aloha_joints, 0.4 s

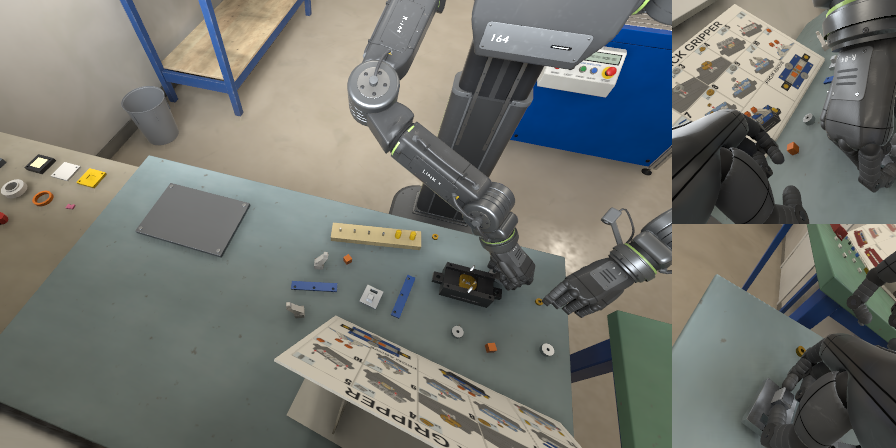R joints 65 17 -94 81 68 -39 -1, 503 71 8, 0 0 -100, 37 93 0, 7, tips 15 25 91, 15 54 92, 5 36 63, -8 34 56, -18 32 50. L joints 78 49 -104 96 75 -18 8, 564 132 80, 12 -18 -97, -68 70 -22, 13, tips 14 -21 91, 14 -58 91, 5 -37 63, -8 -34 55, -18 -33 50. Torso joints 786. Base. Camera 894 -164 677, -52 -18 -84, -30 95 -1
[1.368, 0.863, -1.817, 1.673, 1.317, -0.322, 0.133, 0.16, 0.014, -0.021, 0.091, 0.014, -0.058, 0.091, 0.005, -0.037, 0.063, -0.008, -0.034, 0.055, -0.018, -0.033, 0.050, 1.138, 0.296, -1.638, 1.410, 1.194, -0.676, -0.022, 0.09, 0.015, 0.025, 0.091, 0.015, 0.054, 0.092, 0.005, 0.036, 0.063, -0.008, 0.034, 0.056, -0.018, 0.032, 0.050, 0.786, 0.000, 0.000, 0.000]

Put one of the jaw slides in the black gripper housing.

[1.368, 0.863, -1.817, 1.673, 1.316, -0.322, 0.133, 0.16, 0.014, -0.021, 0.090, 0.014, -0.057, 0.091, 0.005, -0.037, 0.063, -0.008, -0.034, 0.055, -0.017, -0.032, 0.050, 1.139, 0.296, -1.638, 1.410, 1.194, -0.676, -0.022, 0.03, 0.015, 0.030, 0.091, 0.015, 0.054, 0.092, 0.005, 0.036, 0.063, -0.008, 0.034, 0.056, -0.018, 0.032, 0.050, 0.786, 0.000, 0.000, 0.000]
